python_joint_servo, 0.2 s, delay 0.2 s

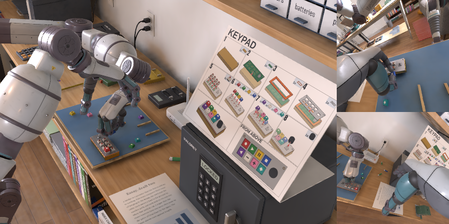R joints 12 78 68 122 88 -98 21, 498 -546 340, 0 0 -100, 100 0 0, 119, tips 21 -14 152, 30 130 154, 6 130 155. L joints 118 -5 -85 77 116 -81 -71, 560 -332 64, 0 -1 -100, 87 48 0, 3, tips 24 -40 133, 27 -72 136, 9 -55 82. Torso joints 278. Camera 243 -1536 1018, 34 75 -57, 92 -40 1
right.servo_j([0.207, 1.359, 1.191, 2.123, 1.542, -1.717, 0.358])
right.gripper.move(0.119)
right.move_thumb(0.021, -0.014, 0.152)
right.move_index(0.030, 0.130, 0.154)
right.move_middle(0.006, 0.130, 0.155)
left.servo_j([2.060, -0.083, -1.477, 1.348, 2.017, -1.414, -1.248])
left.gripper.move(0.003)
left.move_thumb(0.024, -0.040, 0.133)
left.move_index(0.027, -0.072, 0.136)
left.move_middle(0.009, -0.055, 0.082)
torso.move(0.278)

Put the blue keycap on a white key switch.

right.servo_j([0.206, 1.360, 1.191, 2.123, 1.542, -1.716, 0.359])
left.servo_j([2.106, -0.155, -1.533, 1.351, 2.105, -1.470, -1.381])
left.gripper.move(0.000)
left.move_thumb(0.024, -0.043, 0.132)
left.move_index(0.027, -0.069, 0.134)
